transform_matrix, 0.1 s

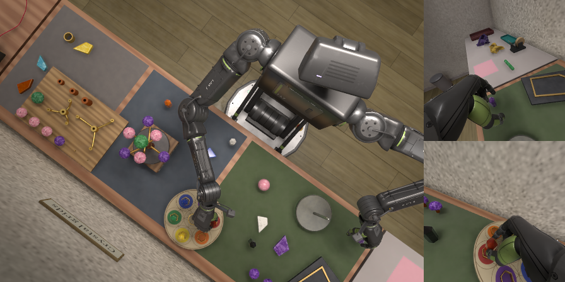R 612 39 96, 1 38 -92, 100 1 1, 11, tips 15 27 124, 15 62 126, 7 45 62, -11 43 56, -22 42 51. L 332 499 176, 38 -1 -92, -5 -100 -1, 31, tips 15 -15 124, 15 -79 125, 6 -44 74, -10 -40 66, -22 -39 59. Base. Camera 444 -89 1452, -7 -5 -100, -59 81 0
right matrix: -0.016 1.000 0.008 0.612 0.923 0.012 0.384 0.039 0.384 0.014 -0.923 0.096; gripper: 0.011; thumb: 0.015 0.027 0.124; index: 0.015 0.062 0.126; middle: 0.007 0.045 0.062; ring: -0.011 0.043 0.056; little: -0.022 0.042 0.051
left matrix: 0.922 -0.054 0.383 0.332 -0.053 -0.998 -0.012 0.499 0.384 -0.009 -0.923 0.176; gripper: 0.031; thumb: 0.015 -0.015 0.124; index: 0.015 -0.079 0.125; middle: 0.006 -0.044 0.074; ring: -0.010 -0.040 0.066; little: -0.022 -0.039 0.059
base: 0.000 0.000 0.000

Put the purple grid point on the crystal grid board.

right matrix: -0.016 1.000 0.008 0.612 0.923 0.012 0.384 0.039 0.384 0.014 -0.923 0.097; gripper: 0.000; thumb: 0.016 0.042 0.120; index: 0.018 0.046 0.121; ring: -0.010 0.042 0.056; little: -0.022 0.041 0.051
left matrix: 0.923 0.051 0.382 0.315 0.044 -0.999 0.027 0.537 0.383 -0.008 -0.924 0.141; little: -0.021 -0.039 0.059
